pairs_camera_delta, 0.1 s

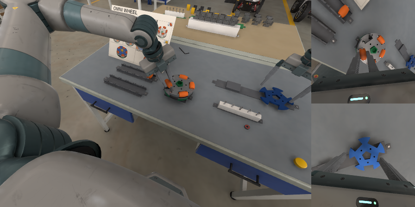R 600 -62 630, 0 60 80, 56 66 -50, 128. L 56 -101 597, 35 43 83, 84 -53 -8, 25. Base. Camera 524, 0 -60 -80

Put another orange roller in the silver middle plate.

R: position x=+0 y=+0 z=+0 | L: position x=+5 y=+10 z=+2 rotation rx=+0.3 ry=-0.4 rz=-3.4 grip=-25 | base forward=+0 left=+0 turn_left=+0.0
